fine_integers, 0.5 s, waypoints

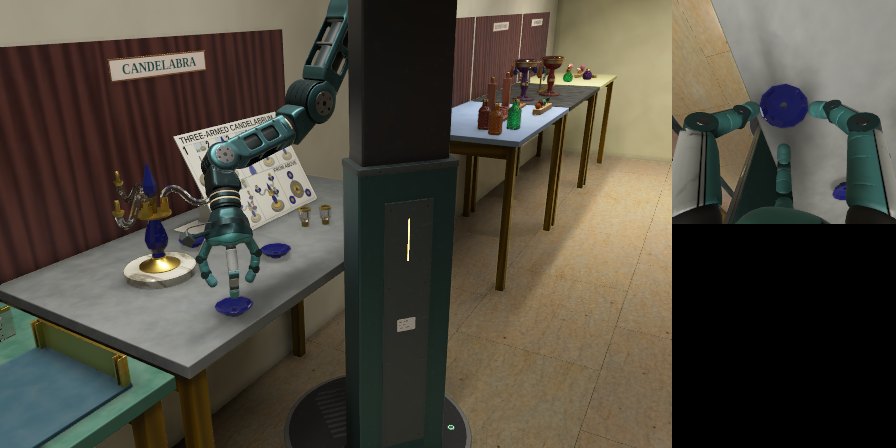R -187 394 72, 0 1 -100, 100 -5 0, 67, tips 0 -41 153, 36 21 152, -36 21 152. Base. Camera -1264 518 587, 89 -29 -35, -31 -95 -2
-18702,39377,7190,-22771,-21561,-74,6657,0,-4125,15251,3616,2088,15245,-3615,2087,15239,0,0,0

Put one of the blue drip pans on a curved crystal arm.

-18711,39465,3375,-22795,-21587,50,6687,0,-4069,15174,3601,2095,15252,-3622,2099,15297,-30,0,-1
